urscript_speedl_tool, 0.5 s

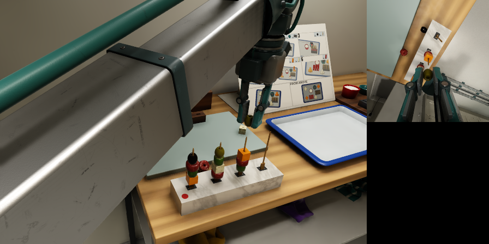R 139 254 447, 0 100 0, 77 0 -63, 18. Base. Camera 442, 1 52 86, 100 -3 0

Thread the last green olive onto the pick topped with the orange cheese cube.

speedl(in_tool([0.000, 0.001, 0.049, 0.00, 0.00, 0.00]), a=5)
rq_move(218)
set_base([0.000, 0.000, 0.000])
